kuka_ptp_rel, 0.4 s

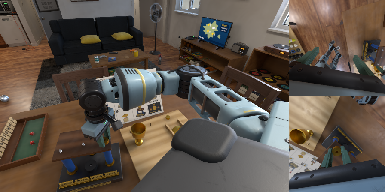R joints 96 43 -83 109 83 -92 -138, 449 -188 974, 0 0 -100, -40 92 0, 26. L joints 140 62 -87 130 -57 104 -67, 298 261 1200, 0 1 -100, 64 -77 -1, 110. Torso joints 478. Base. Head -46 37. Camera 124 -62 1414, 56 -57 -60, -72 -70 0

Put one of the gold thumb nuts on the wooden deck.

R: PTP_REL {A1 2.23, A2 -18.12, A3 -1.33, A4 -22.54, A5 -0.30, A6 0.45, A7 -11.21}
R: GRIP(0.0)
L: PTP_REL {A1 -0.14, A2 -0.01, A3 -0.10, A4 0.06, A5 -0.09, A6 -0.10, A7 0.01}
